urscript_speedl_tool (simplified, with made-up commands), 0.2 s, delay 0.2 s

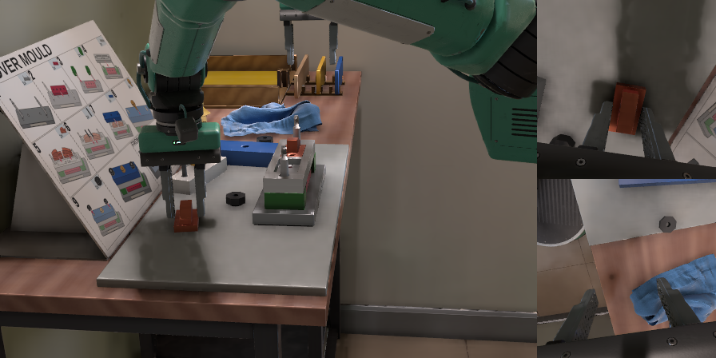R 73 276 1423, 0 100 0, -99 0 15, 69. L -134 410 1015, 0 100 0, -100 0 -6, 33. Base. Camera 1298, -1 34 94, 100 3 0

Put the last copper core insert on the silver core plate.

right: speedl(in_tool([0.000, 0.000, 0.000, 0.00, 0.00, 0.00]), a=5)
right: rq_move(96)
left: speedl(in_tool([0.000, 0.000, 0.000, 0.00, 0.00, 0.04]), a=5)
left: rq_move(255)
set_base([0.000, 0.000, 0.00])
